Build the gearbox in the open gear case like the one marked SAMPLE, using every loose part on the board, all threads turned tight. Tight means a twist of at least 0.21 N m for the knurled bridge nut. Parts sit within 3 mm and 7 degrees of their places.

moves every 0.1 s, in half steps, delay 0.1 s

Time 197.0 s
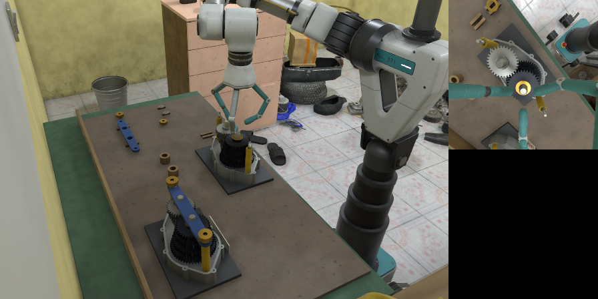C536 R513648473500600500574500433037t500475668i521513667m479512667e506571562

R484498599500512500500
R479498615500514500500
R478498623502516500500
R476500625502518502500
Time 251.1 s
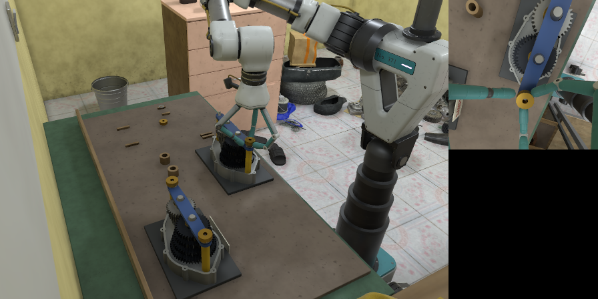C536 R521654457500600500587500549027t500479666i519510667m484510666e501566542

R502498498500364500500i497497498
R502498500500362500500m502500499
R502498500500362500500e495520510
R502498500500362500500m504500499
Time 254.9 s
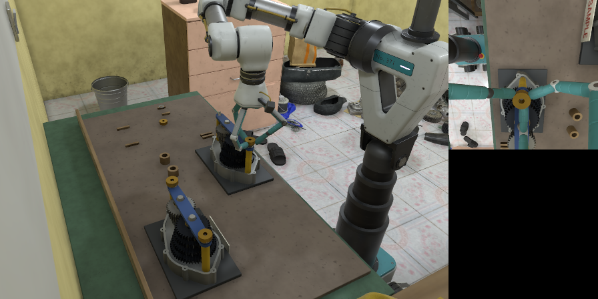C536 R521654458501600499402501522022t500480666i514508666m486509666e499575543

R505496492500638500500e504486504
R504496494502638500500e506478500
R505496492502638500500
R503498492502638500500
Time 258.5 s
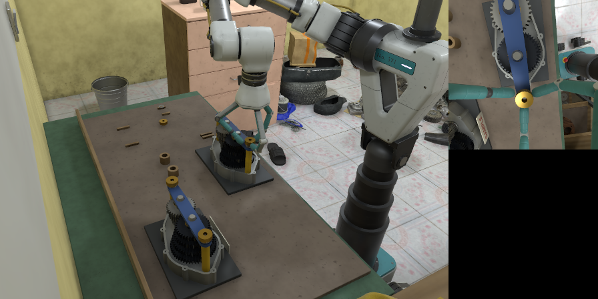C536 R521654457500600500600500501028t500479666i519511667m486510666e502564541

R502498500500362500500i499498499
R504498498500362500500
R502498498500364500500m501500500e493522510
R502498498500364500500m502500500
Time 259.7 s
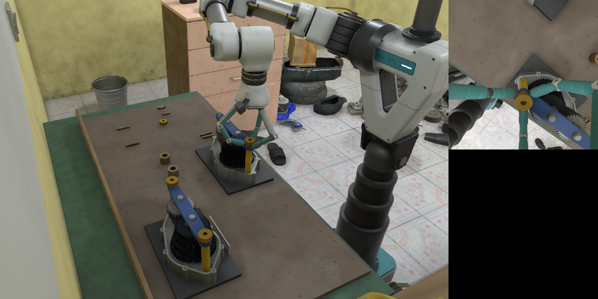C536 R521654457500600500425500566027t500479666i518509667m484511666e499574543

R500498496500362500500i501501500
R500498496500364500500
R502498496500364500500m506499497
R502498496500362500500e498516502
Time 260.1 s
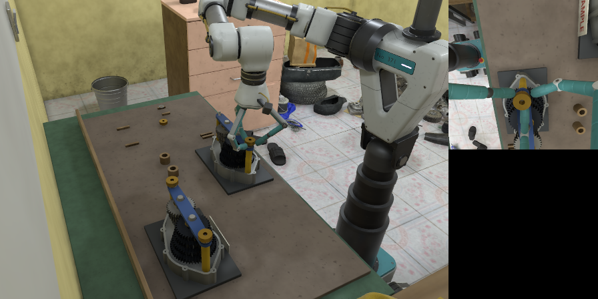C536 R521654457500600500400500492027t500479666i518510667m486511666e499577543

R504498496500362500500
R504496496500362500500
R504496496500362500500m504498499e498514502
R504498498500362500500
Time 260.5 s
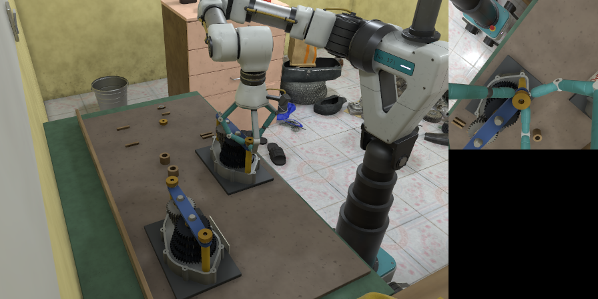C536 R521654457501600500436500423026t500478667i518510667m488511665e498579542

R504498498500370502500m502497499
R502498498500408502500
R502498500502450500500t500502499m501498499
Rm500498500
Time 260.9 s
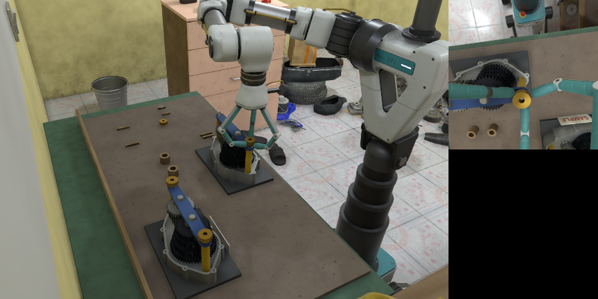C536 R521654457501600500490500400026t500478667i518510667m488510665e498581542

R504498498
R504498498t500502499m500499500
hold
R504498498500502502500t500500501m498499502
R504498498500504502500t500503499i496498498m502497500
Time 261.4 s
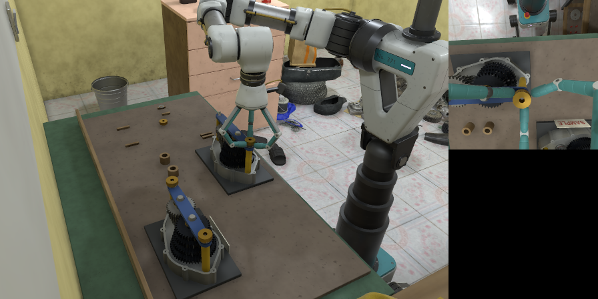C536 R521654457501600501492501400026t500479667i518510667m487509665e497581542

R504498498500516502500t500507496i491496496m506495497e501492508
R502498500500536500500t500510494i489494494m511494494
R502498498500566500500t500508496i493496497m508495496
R504496498500598500500t500505498i496497498m505496497
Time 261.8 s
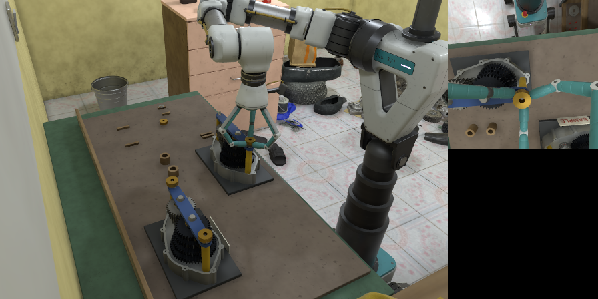C536 R521654457500600500480501402022t500480666i515509665m488508665e498580542

R504496498500622500500t500506498i495497498m505495497e503490510
R504496498500634500500t500507497i494497498m507495496
R506496498500636500500t500508496i493496497m509494495
R506496496500638500500t500509496e503488508
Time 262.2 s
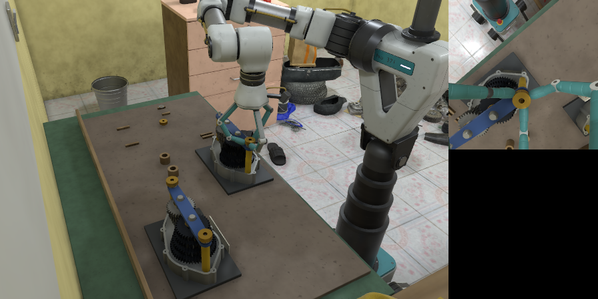C536 R521654457501600500422501437022t500479666i514509665m488508666e498578542

R506496496500638500500i494495497
R506496494500638502500t500508496e506480502
R504498494502638502500
R505496492502638500500
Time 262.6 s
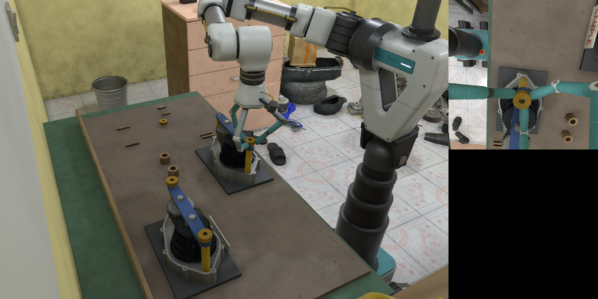C536 R521654458501600499401501512022t500480666i514509666m488509666e499575543

R505496492500638500500m510493494e504488506
R505496492500638500500e506482502
R503496492500638500500
R503496492502638500500
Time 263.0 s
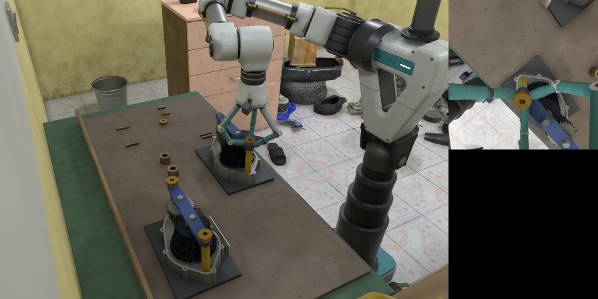C536 R521654458500600499440501580022t500481666i514509666m487510666e500572543

R501496492500638500500
R501496492502638500500e506480498
R501496492502638500500t500506497i493493496m510491493
R499496492502638500500
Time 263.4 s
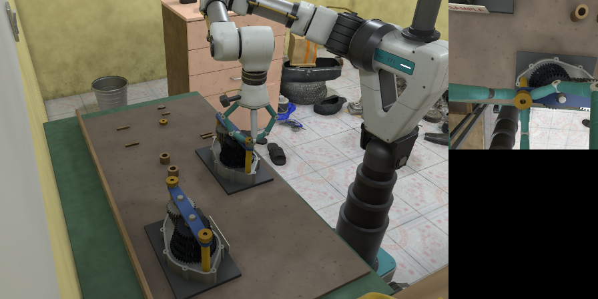C536 R522654458500600499515501599022t500481666i515510666m488510666e500569542

R499496492500640500500
R498496494500640500500e508480503
R498496494500638500500
R496496494500638500500
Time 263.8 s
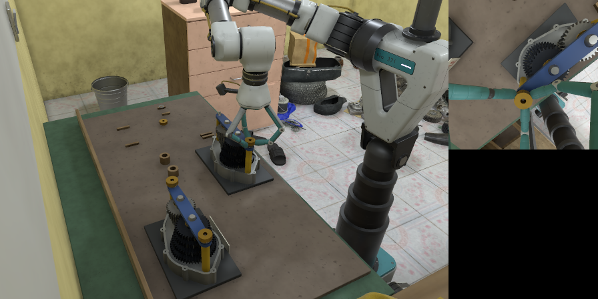C536 R522654457500600500582500557022t500481666i516510666m489510665e501566542

R496496496500638500500e508482501
R496496496500638500500
R498496498500638500500t500505498
R498496498500638500500e510476501
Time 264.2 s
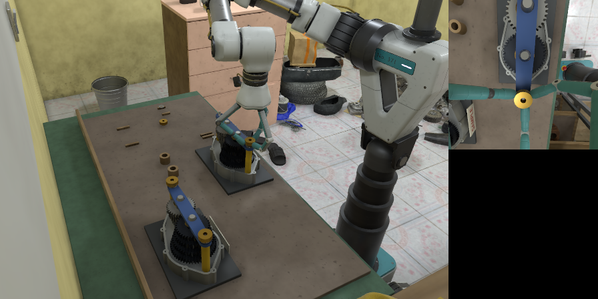C536 R522654457499600500598501481022t500481666i516509666m489510665e503562541

R498496498500640498500
R500496500500640498500
R500496500500614498500
R502496500500570500500
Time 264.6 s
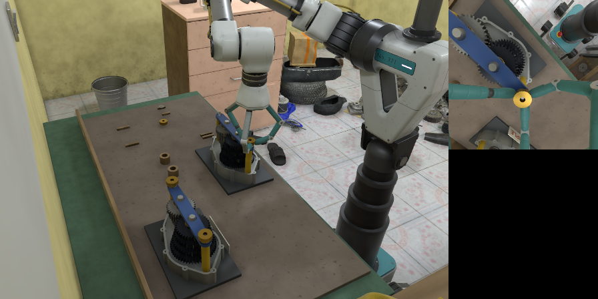C536 R521654457500600500554500416022t500480667i516508666m490509665e504559540

R502496500t500506497i492497496m506494495
R502496500500510500500t500504498i494498497m504495496
Ri494498498
hold
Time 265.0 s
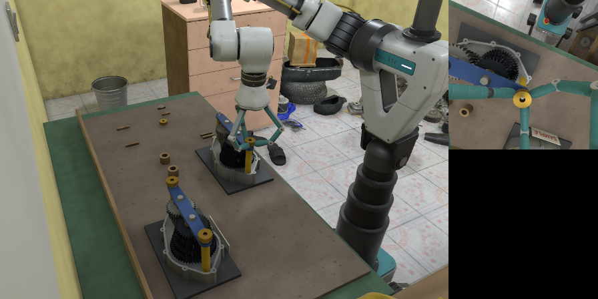C536 R521654457500600500535500406022t500480667i516509666m489509665e504558540

Rt500503499i496498498m504496497
R502496500500498500500t500501499i498499499m501498499
R504498500500492500500t500499500i501500500m499500500e502498504
R504498500500474500500t500499500m499501500
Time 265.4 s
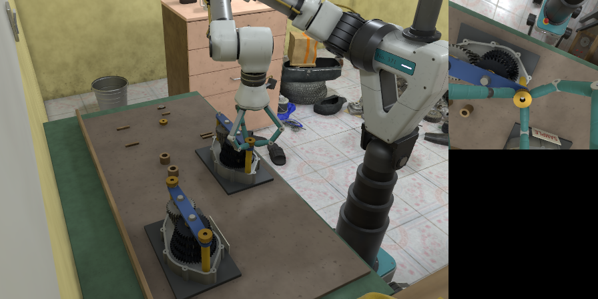C536 R521654457500600500536500407024t500479667i517509666m488509666e504558540

R504498500500450500500t500498500i501501500m499501500
R502498500500416500500
R502498500500390500500
R502498498500372500500t500501500e489528507
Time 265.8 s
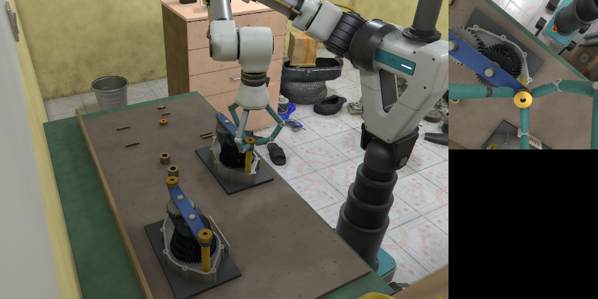C536 R521654457500600501571500429028t500477667i518511667m487510666e503560541

R504500498500366502500i500499499m500500499
R502498498500362502500e494520506
R502498500500362500500t500501500
R502498500500362500500
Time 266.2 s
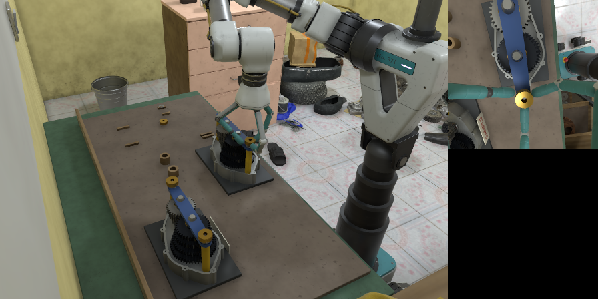C536 R521654457500600500600500501028t500478667i519511666m487510665e502564541

R502498500500362500500e493524510
R502498500500362500500
R502498500500362500500i499498499m502500500
R502498500500362500500e493526512
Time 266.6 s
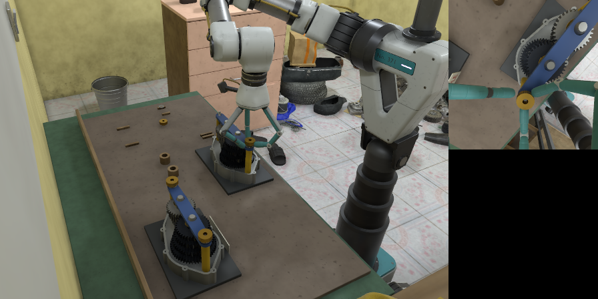C536 R521654457500600500569500572028t500479667i519510666m485510666e501567542

R502498500500362500500
R502498500500362500500m504500499e495520510
R502498500500362500500i499499500m505500499
R500500500500364500500i499500500m506500498
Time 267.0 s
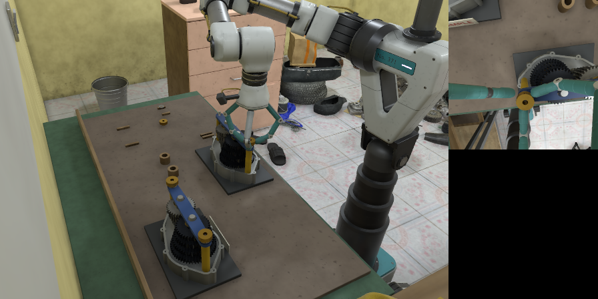C536 R522654457500600500496500600028t500479667i519509666m484510666e500571542

R500500500500364500500e495522508
R500500498500362500500i500501501m507500498
R500498498498362500500m507500498e499514508
R500498496500362500500i500501500m508499498
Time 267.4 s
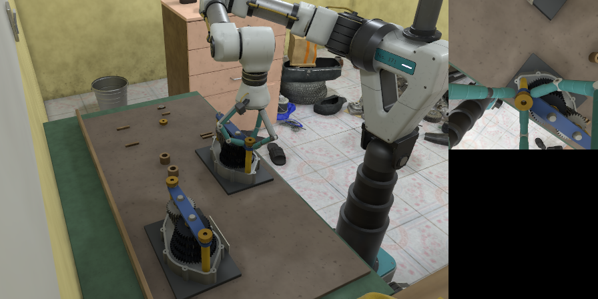C536 R521654457500600500432500574028t500479667i518510666m484511666e499573542

R500498496500362500500
R502498496500362500500m507498497
R502498494500362498500e496520504
R502498494500362500500
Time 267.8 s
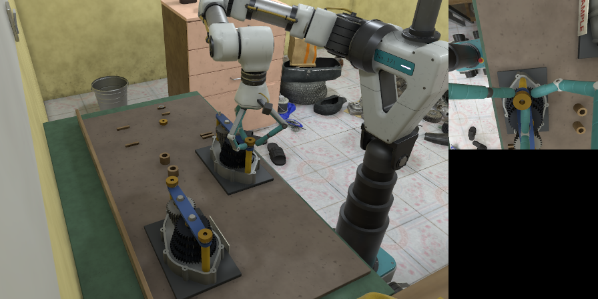C536 R521654457500600499400500492027t500479667i518510666m487511665e498577543

R504498494502362500500e496512502
R504498496502362500500m505498498
R504498496502362500500e496514502
R504498496500362500500m504498498
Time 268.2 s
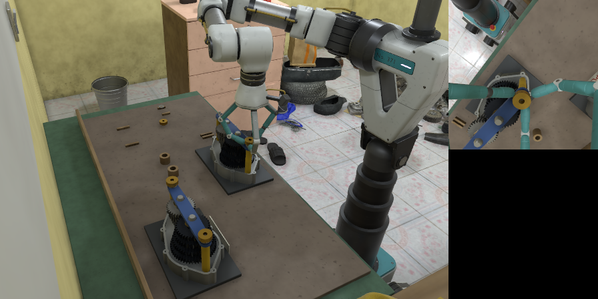C536 R521654457501600500436501423026t500478667i518510666m489511665e498579542

R506498496500370500500t500501499m503498498e498508504
R506498498500406500500
Rm502498499
hold
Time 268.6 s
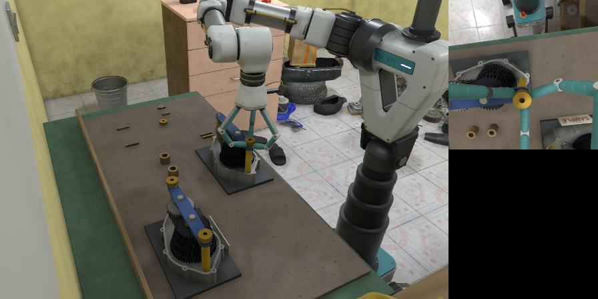C536 R521654457501600500491500400025t500478667i518510666m488509665e498580542

Rm502499499
R504498498
Rm502500499
Rt500499501i497498502m498499503
R504498498500502502500m497499503
R504498498500516502500i496498501
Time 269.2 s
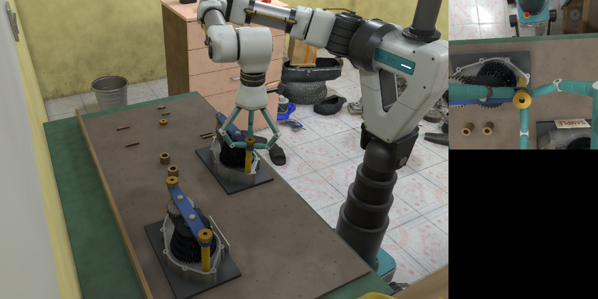C536 R521654457501600500492500400026t500477667i516509668m486509667e498580542

R502498500500536500500i499500500m500499500
R502498500500566500500t500510495i489494494m511493494
R502498500500594500500t500518489i481490487m519489487
R502498500500616500500t500520488i478488485m521487485
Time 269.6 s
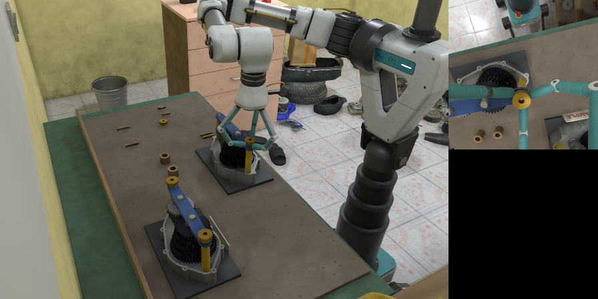C536 R521654457501600500461500408021t500479666i513508667m488508666e498580542

R504496498500626500500i480487486
R504494498500630500500t500521487i478485484m523486484e505482508
R506494498500630500500t500523486i476483482m525484482
R506494496500630500500t500525484i474482480m527483480
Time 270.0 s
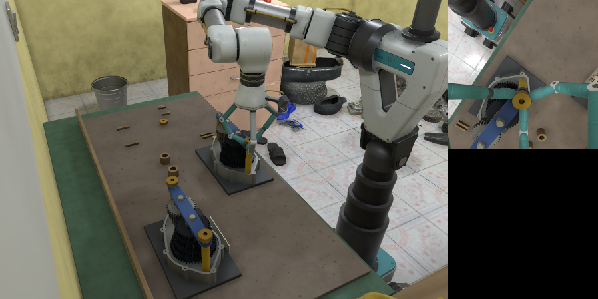C536 R521655457501600500409501458020t500480665i512509666m488508665e498578543

R506494496500632500500e506482504
R506494494500632500500i475481480
R506494494502632502500
R505494492500630502500
